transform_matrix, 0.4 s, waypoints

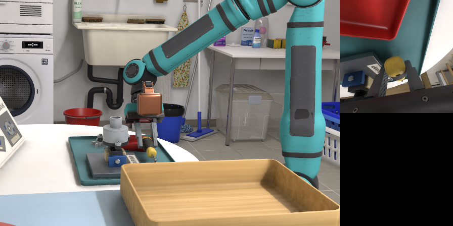R 490 -111 763, 1 60 -80, -100 1 0, 33. Camera 874 1430 1217, -27 -94 -22, -96 27 5
matrix: -0.013 -1.000 0.006 0.490 -0.802 0.014 0.597 -0.111 -0.597 0.003 -0.802 0.763; gripper: 0.033

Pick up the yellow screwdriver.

matrix: -0.040 -0.999 0.004 0.484 -0.988 0.040 0.149 -0.132 -0.149 0.002 -0.989 0.857; gripper: 0.023
